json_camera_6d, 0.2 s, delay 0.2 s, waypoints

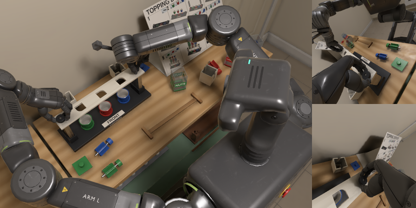R -81 -139 1012, 0 57 82, 26 -79 55, 20, tips 6 29 123, 24 63 125, 6 66 125, -10 41 57, -21 41 52. L -323 44 888, 1 56 83, -96 25 -16, 21, tips 20 -29 124, 23 -67 126, 5 -62 124, -10 -41 57, -22 -41 52. Base. Camera 905, -1 -56 -83
{"right": {"position": [-0.081, -0.139, 1.012], "rotation": [-0.965, -0.213, 0.152, 0.262, -0.795, 0.547], "gripper": 0.020, "thumb": [0.006, 0.029, 0.123], "index": [0.024, 0.063, 0.125], "middle": [0.006, 0.066, 0.125], "ring": [-0.010, 0.041, 0.057], "little": [-0.021, 0.041, 0.052]}, "left": {"position": [-0.323, 0.044, 0.888], "rotation": [0.294, 0.793, -0.534, -0.956, 0.249, -0.156], "gripper": 0.021, "thumb": [0.020, -0.029, 0.124], "index": [0.023, -0.067, 0.126], "middle": [0.005, -0.062, 0.124], "ring": [-0.010, -0.041, 0.057], "little": [-0.022, -0.041, 0.052]}, "base": [0.000, 0.000, 0.000]}

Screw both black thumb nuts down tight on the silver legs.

{"right": {"position": [-0.080, -0.139, 1.012], "rotation": [-0.912, -0.334, 0.240, 0.411, -0.752, 0.516], "gripper": 0.022, "thumb": [0.006, 0.028, 0.123], "index": [0.025, 0.063, 0.124], "middle": [0.006, 0.068, 0.125], "ring": [-0.010, 0.041, 0.058], "little": [-0.021, 0.041, 0.052]}, "left": {"position": [-0.322, 0.045, 0.887], "rotation": [0.133, 0.818, -0.560, -0.991, 0.113, -0.070], "gripper": 0.022, "thumb": [0.022, -0.028, 0.124], "index": [0.024, -0.068, 0.126], "middle": [0.005, -0.064, 0.125], "ring": [-0.010, -0.041, 0.057], "little": [-0.022, -0.041, 0.052]}, "base": [0.000, 0.000, 0.000]}
